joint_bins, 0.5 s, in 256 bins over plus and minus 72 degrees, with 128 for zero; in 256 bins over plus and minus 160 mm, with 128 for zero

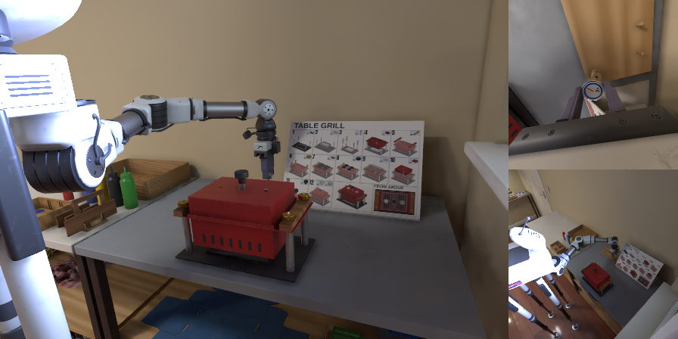R joints -38 99 99 70 79 85 45, 871 36 99, 0 0 -100, 97 24 1, 38. Torso joints 618. Base. Camera 34 -621 423, 73 63 -28, 64 -77 -6

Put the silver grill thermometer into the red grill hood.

110 143 119 169 118 129 105 65 127 128 128 128
